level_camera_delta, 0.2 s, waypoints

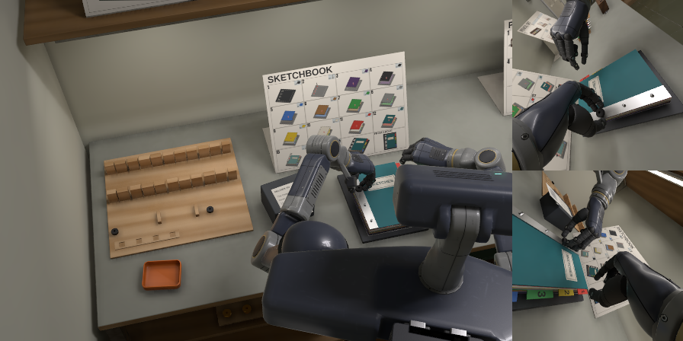R 376 1325 1095, -31 83 46, -86 -45 24, 9, tips 15 30 124, 15 64 126, 6 44 74, -10 40 66, -21 39 60. L 233 1359 1044, 0 100 0, -92 0 -40, 20, tips 14 -29 124, 24 -64 125, 6 -64 126, -10 -43 56, -22 -42 51. Base. Camera 1422, -3 77 63, 100 4 0

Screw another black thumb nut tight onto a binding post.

R501500500500500500500t500500500i500500500m500500499r500500499l500500500 L501500500500453500499t500500500i500500500m500501500r500500500l501502501 B500500500
